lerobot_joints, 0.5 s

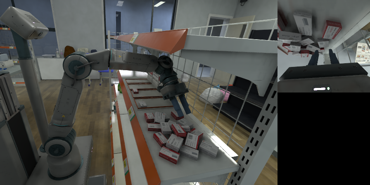R joints 1 13 1 83 -43 72 -102, 586 -147 1012, 24 -64 -72, 93 36 0, 35. Torso joints 257. Base. Camera 291 -560 1280, 22 90 -38, 98 -21 5
{"j1.pos": 1.2, "j2.pos": 12.5, "j3.pos": 0.9, "j4.pos": 83.0, "j5.pos": -42.9, "j6.pos": 71.6, "j7.pos": -101.9, "grip.pos": 32, "t1.pos": 257.4, "forward.pos": 0.0, "left.pos": 0.0, "turn_left.pos": 0.0}

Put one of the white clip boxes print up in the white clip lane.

{"j1.pos": 1.6, "j2.pos": 12.8, "j3.pos": 0.6, "j4.pos": 84.5, "j5.pos": -44.0, "j6.pos": 68.8, "j7.pos": -101.5, "grip.pos": 32, "t1.pos": 257.4, "forward.pos": 0.0, "left.pos": 0.0, "turn_left.pos": 0.0}
